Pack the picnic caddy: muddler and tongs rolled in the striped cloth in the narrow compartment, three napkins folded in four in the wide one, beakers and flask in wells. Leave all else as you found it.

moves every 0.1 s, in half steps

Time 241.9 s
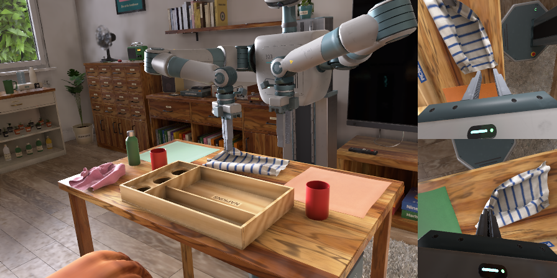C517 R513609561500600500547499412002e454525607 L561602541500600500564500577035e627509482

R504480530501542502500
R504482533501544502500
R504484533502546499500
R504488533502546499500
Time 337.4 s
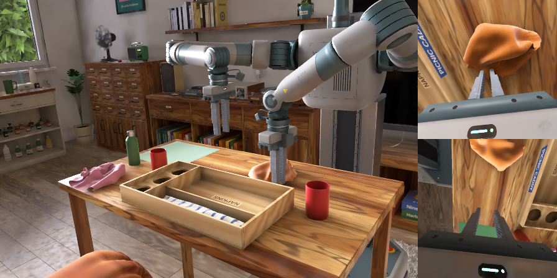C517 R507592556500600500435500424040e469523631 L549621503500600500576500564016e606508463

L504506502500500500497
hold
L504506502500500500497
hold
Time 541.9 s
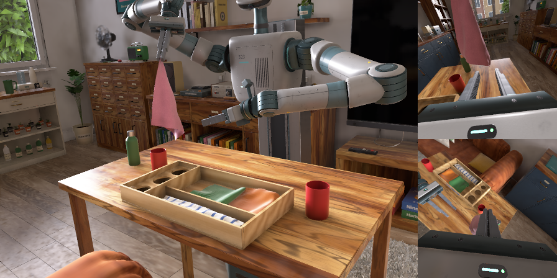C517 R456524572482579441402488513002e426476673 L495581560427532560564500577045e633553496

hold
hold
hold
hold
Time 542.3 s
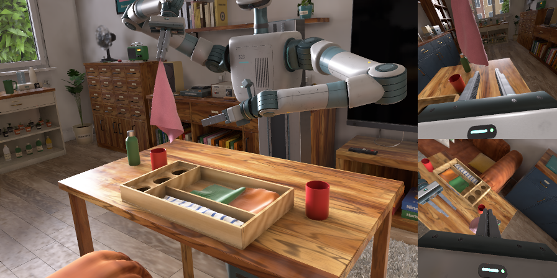C517 R456524572482579441402488513002e426476673 L495581560427532560564500577045e633553496

hold
hold
hold
hold
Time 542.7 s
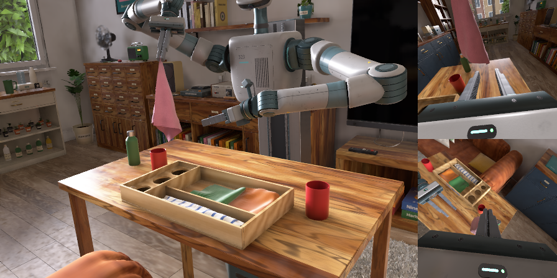C517 R456524572482579441402488513002e426476673 L495581560427532560564500577045e633553496

hold
hold
hold
hold
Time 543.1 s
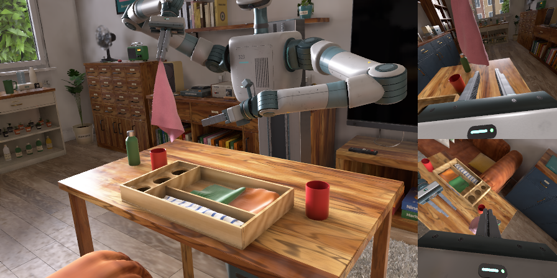C517 R456524572482579441402488513002e426476673 L495581560427532560564500577045e633553496

hold
hold
hold
hold
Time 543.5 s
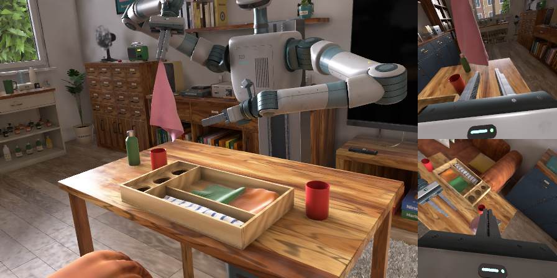C517 R456524572482579441402488513002e426476673 L495581560427532560564500577045e633553496

hold
hold
hold
hold
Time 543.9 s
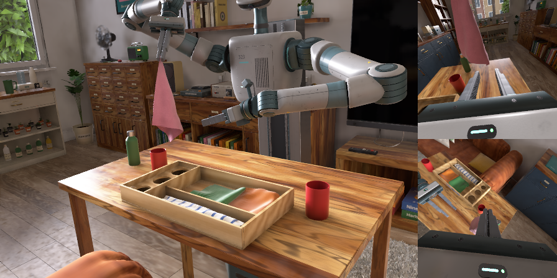C517 R456524572482579441402488513002e426476673 L495581560427532560564500577045e633553496

hold
hold
hold
hold
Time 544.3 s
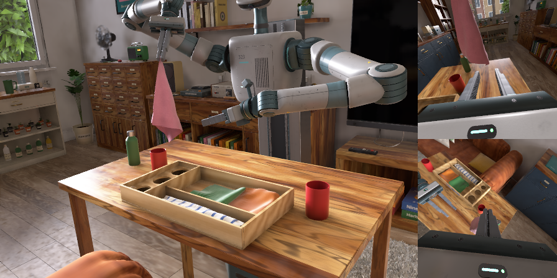C517 R456524572482579441402488513002e426476673 L495581560427532560564500577045e633553496

hold
hold
hold
hold
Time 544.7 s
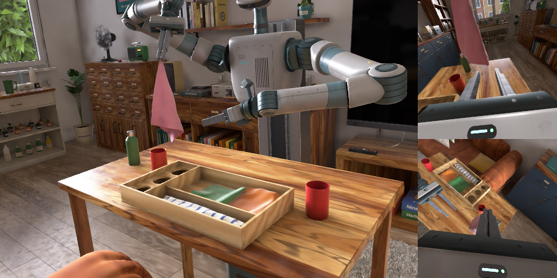C517 R456524572482579441402488513002e426476673 L495581560427532560564500577045e633553496

hold
hold
hold
R503494497 L499502496503500503500
R503488497 L497500497504500505500
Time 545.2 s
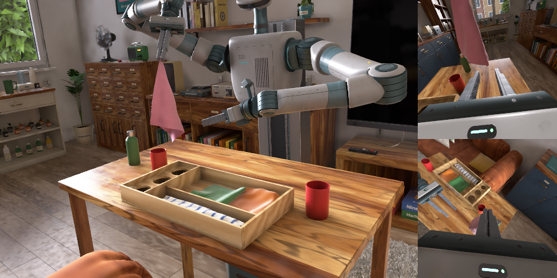C517 R456524572482579441402488513002e426476673 L495581560427531560564500577045e633553497

R503472497 L493496501506502508500
R502456496 L490490503512502511500
R501438494 L485486507516502516500
R499424493 L482482510519500520500
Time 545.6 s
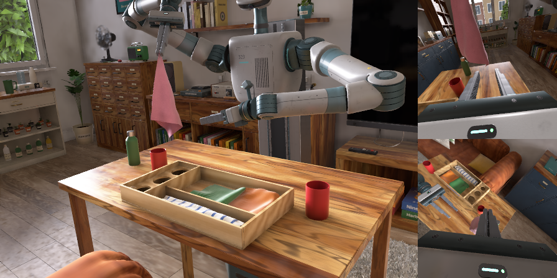C517 R455518572482579441402488513002e427474673 L493579561426525562564500577045e633559498

R502414493e493510568 L479478509519500523500
R501410494 L478476511520500525500
R501410494 L478476511520500525500
R499410493 L478476511520500525500e424582521
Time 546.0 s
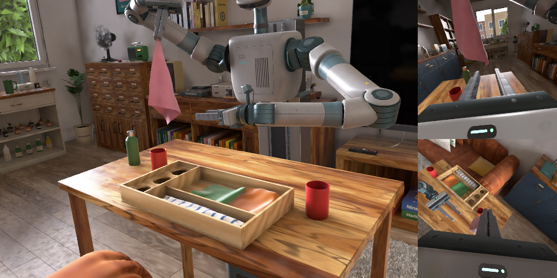C517 R455504571482579441402488513002e431469673 L490575563424508564565500576045e631573502

R499410493 L476478509520498525500e423590530
R499412493 L479478509520498525500e421592536
R501420494 L482480510518500522500e420578535
R501430494 L484482506517500517500e422560528
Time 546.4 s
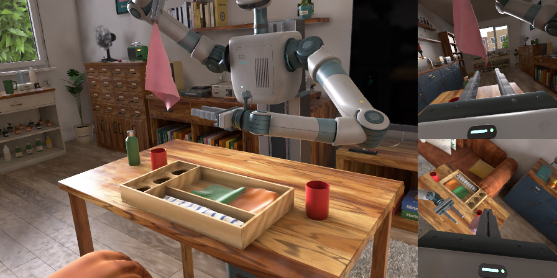C517 R454489570483579441402488513002e435464671 L486570565424491564564501577045e627590511

R502450496 L488488505513500513500e427540516
R502470496 Le435524507
R503486497 L499500498504500505500
L500502497
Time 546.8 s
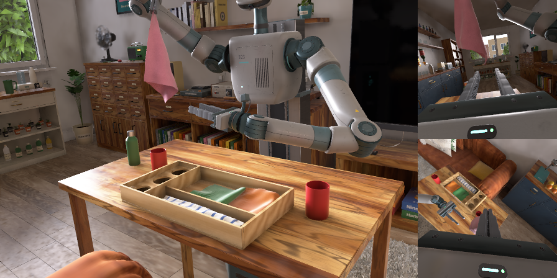C517 R454483570482579441402488513002e437461670 L484568566424483563564500577045e624598516

hold
R503498497
hold
hold
hold
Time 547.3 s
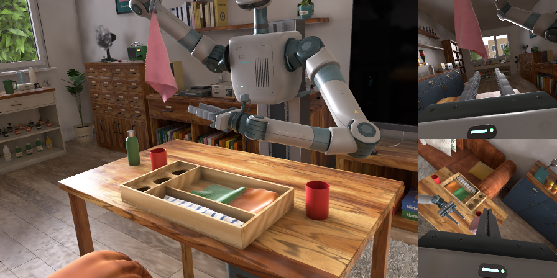C517 R454483570482579441402488513002e437461670 L484568566425483563564501577045e624599516

hold
hold
hold
hold
